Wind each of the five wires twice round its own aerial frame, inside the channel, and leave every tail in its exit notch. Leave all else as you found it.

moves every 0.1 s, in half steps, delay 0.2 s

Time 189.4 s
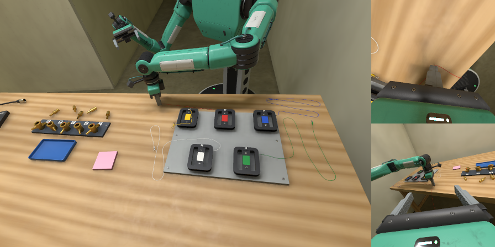C547 R408599492535516407406513467110e433659588 L446646415500600500482500598000e538584405

hold
hold
hold
hold
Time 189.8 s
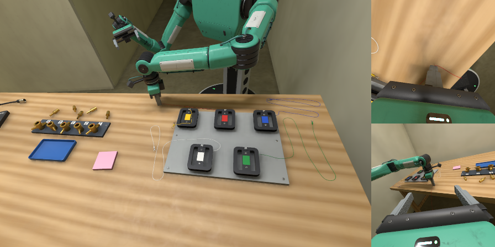C547 R408599492535516407406513467110e433659588 L446646415500600500482500598000e538584405

hold
hold
hold
hold
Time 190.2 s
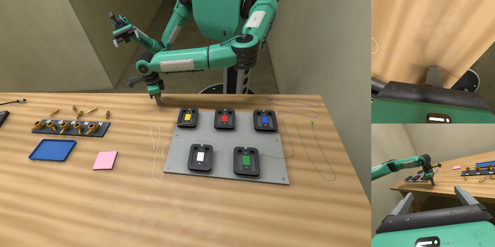C547 R408599492535516407406513467110e433659588 L446646415500600500482500598000e538584405

hold
hold
hold
hold
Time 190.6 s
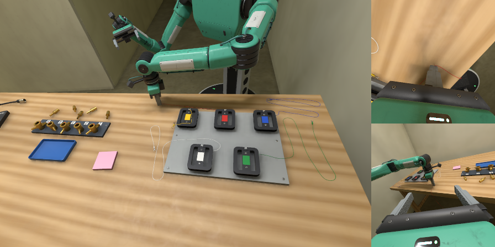C547 R408599492535516407406513467110e433659588 L446646415500600500482500598000e538584405

hold
hold
hold
hold
